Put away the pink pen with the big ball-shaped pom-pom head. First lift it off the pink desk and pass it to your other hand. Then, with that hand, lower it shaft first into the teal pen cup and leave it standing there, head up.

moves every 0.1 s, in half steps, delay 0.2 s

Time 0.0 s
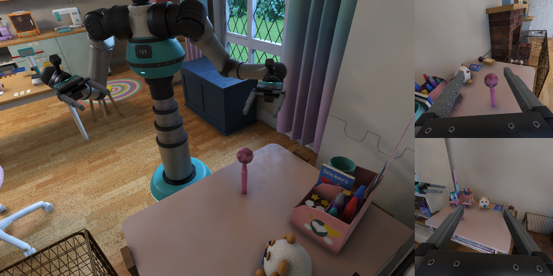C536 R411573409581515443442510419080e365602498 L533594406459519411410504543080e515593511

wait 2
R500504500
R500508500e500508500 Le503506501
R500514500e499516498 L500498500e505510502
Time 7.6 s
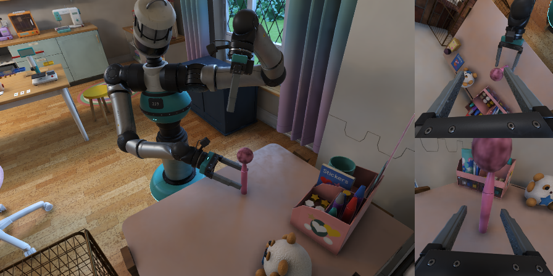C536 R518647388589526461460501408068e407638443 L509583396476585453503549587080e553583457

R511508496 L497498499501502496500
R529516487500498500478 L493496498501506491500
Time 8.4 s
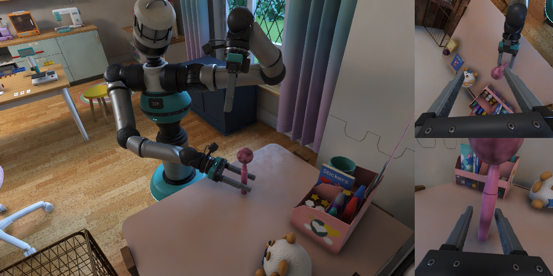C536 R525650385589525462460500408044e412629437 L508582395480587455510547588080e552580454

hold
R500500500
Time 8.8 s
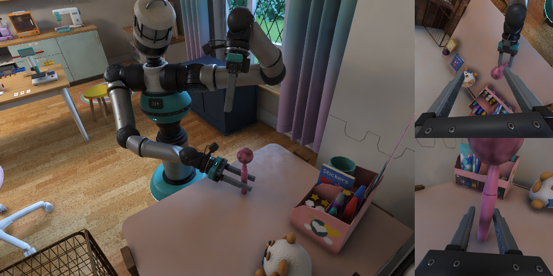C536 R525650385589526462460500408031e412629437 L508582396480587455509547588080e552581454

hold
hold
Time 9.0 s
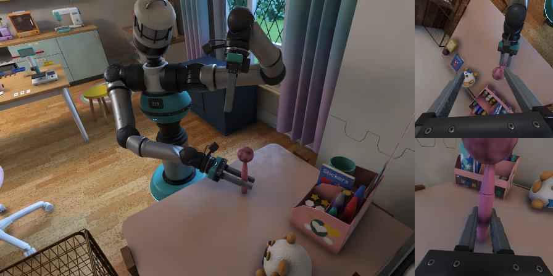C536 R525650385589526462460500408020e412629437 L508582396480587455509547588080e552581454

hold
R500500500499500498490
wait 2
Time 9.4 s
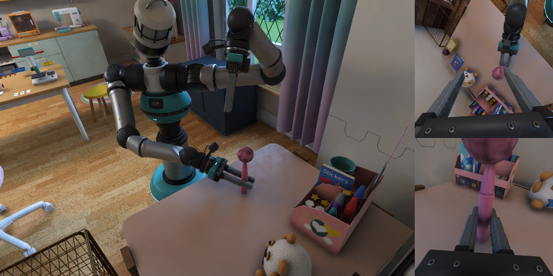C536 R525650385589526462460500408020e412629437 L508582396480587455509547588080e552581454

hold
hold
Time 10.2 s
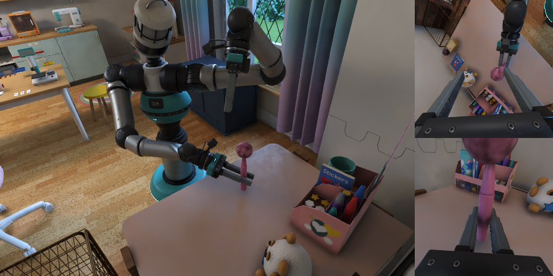C536 R524644385589526461460500408019e411629437 L508582396480587455509547588080e552581454

R449420506
R457442505
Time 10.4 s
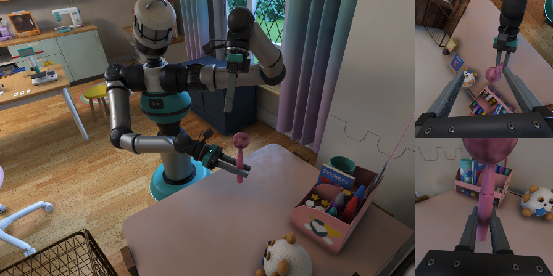C536 R520634386588527461460500409019e407627435 L508582396480587455509547588080e552581454

R472464504
R486484503
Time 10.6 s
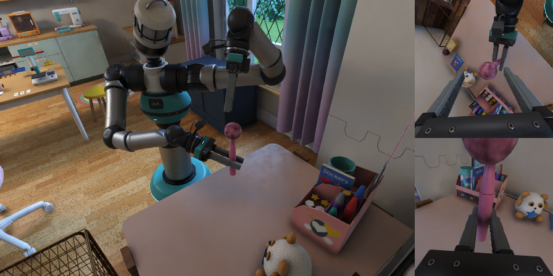C536 R514626386588526461460500409019e401624433 L508582396480587455509547588080e552581454

hold
R500500500
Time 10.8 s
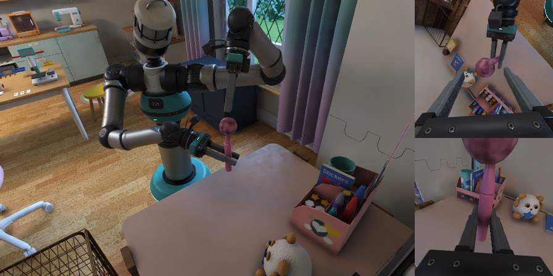C536 R512623387588526461460500408019e398623432 L508582396480587455509547588080e552581454

hold
L499502498
L500512494
L500526489
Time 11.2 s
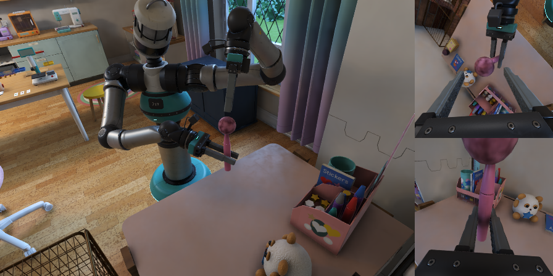C536 R512623387588526461460500408019e398623432 L508582396480587455509547588080e552581454

L496540482
L491550476
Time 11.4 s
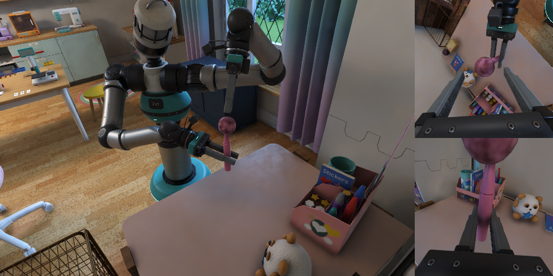C536 R512623387588526461460500408019e398623432 L508583395480587455509547588080e552581454

L491548476
L493538481500500500488
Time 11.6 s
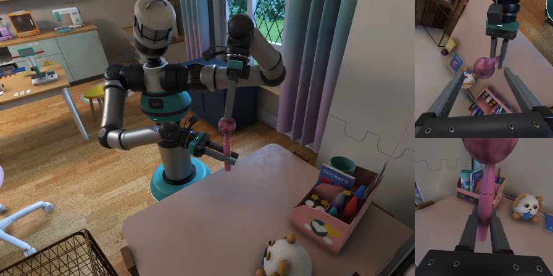C536 R512623387588526461460500408019e398623432 L507588393480587455509547588080e553583455

L493524487
L495514493
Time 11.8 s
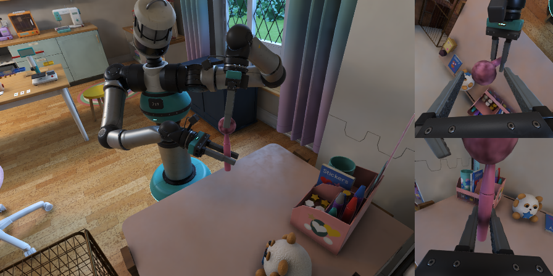C536 R512623387588526461460500408019e398623432 L506593390480587456510547588080e553584456

L499506498
L500502500
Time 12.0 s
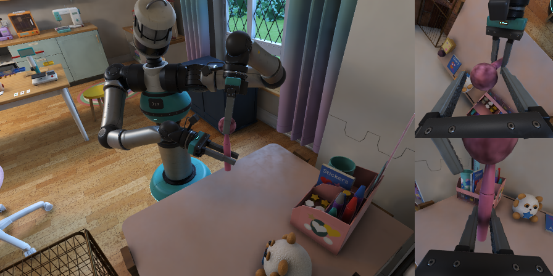C536 R512623387588526461460500408019e398623432 L505596389480587456510547588068e553585456

hold
L500500500500500500478
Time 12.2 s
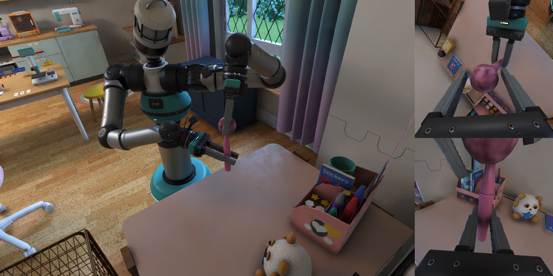C536 R512623387588526461460500408019e398623432 L505597389480587455510547588068e553585456

hold
hold
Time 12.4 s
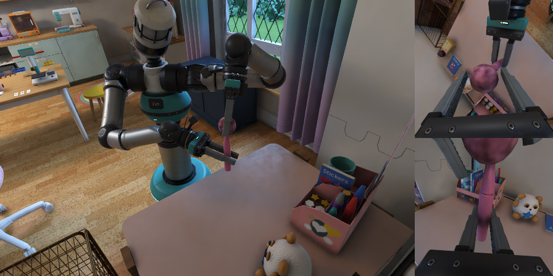C536 R512623387588526461460500408019e398623432 L505597389480587455510547588068e553585456

hold
L500500500500500500492
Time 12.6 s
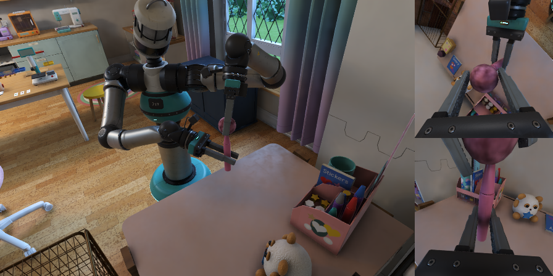C536 R512623387588526461460500408019e398623432 L505597389480587455510547588053e553585456

hold
hold
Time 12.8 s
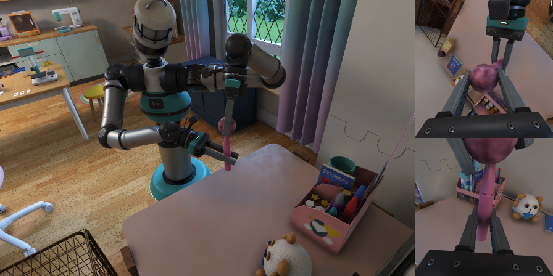C536 R512623387588526461460500408019e398623432 L505597389480587456510547588050e553585456

hold
R500500500500500500527
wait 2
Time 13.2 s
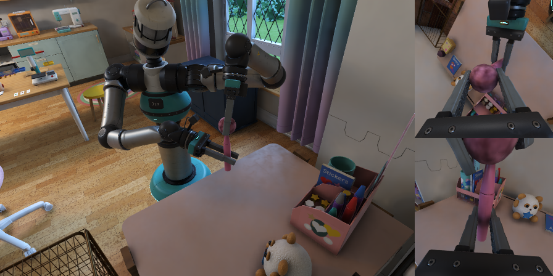C536 R512623387588526461460500408019e398623432 L505597389480587456510547588050e553585456

hold
hold
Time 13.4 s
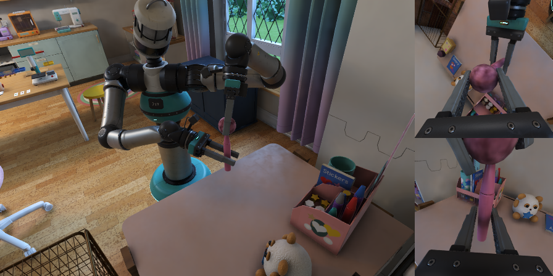C536 R512623387588526461460500408032e398623432 L505597389480587456510547588050e553585456

hold
R494500502500500500534
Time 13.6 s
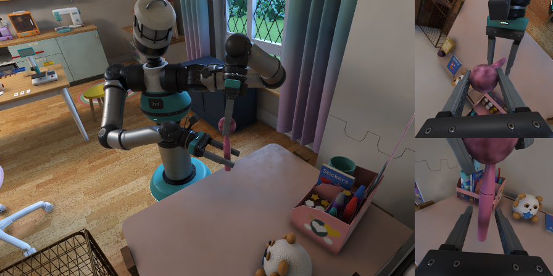C536 R512623387588526461460500408046e398623432 L505597389480587456510547588050e553585456

R483498506
R467498514e465504502 L508496499
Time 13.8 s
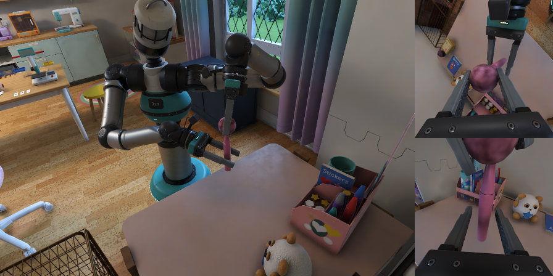C536 R512623387588526461460500408046e398623432 L505597389480587456510547588050e553585456

R451496522 L524488496500498500500
R441494525 L546476492500490500500
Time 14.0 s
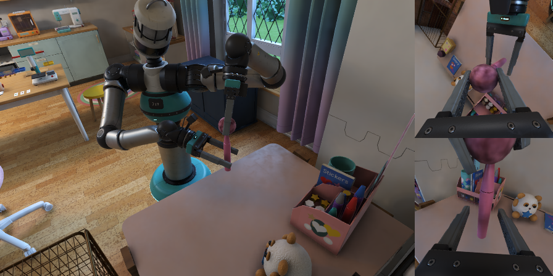C536 R509623388588526461460500408062e396623432 L505597389480587456510547588050e553585456

R439494524502500499500 L567466487499476498500
R441494525 L579462484499468498500
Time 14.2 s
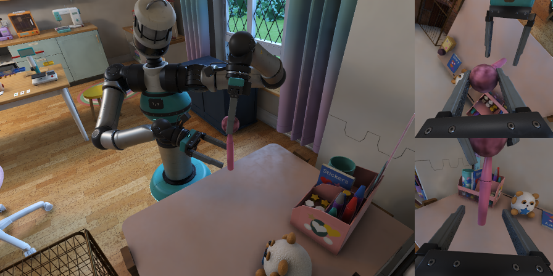C536 R503622390588526461460500408079e391624432 L509595388481587455508547588050e553585456

R441496525 L582462486499466498500
R451496522 L584462487499464498500
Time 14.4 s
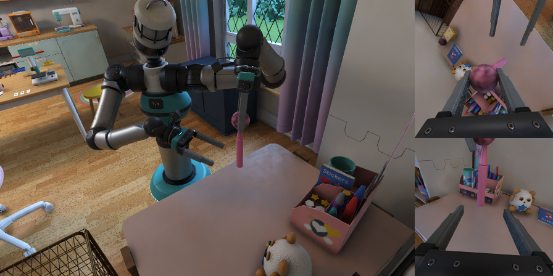C536 R496622393588526461460500409080e384625434 L517591386486587454499547588050e553585456

R465496515e464494511 L586462486499464498500
R482498509e480494505 L588466485499466498500
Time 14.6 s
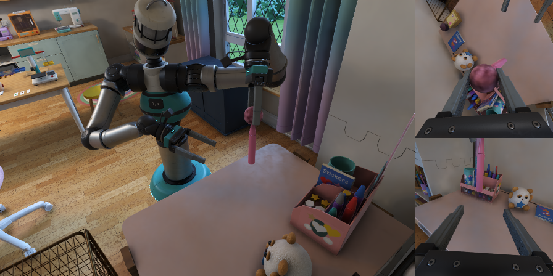C536 R490621396588526461460500408080e378626436 L526587385492587452488547588050e553584456

Re492496501 L586468484499466498500
R498502501 L588472485499464498500
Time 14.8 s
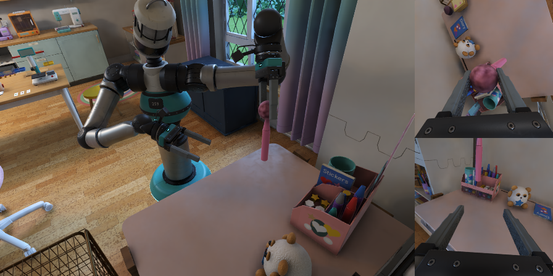C536 R487620397588526461460500408080e374626437 L536583384498587451476547585050e552582455

L590474485499464498500
R500500500 L591482487499464498500
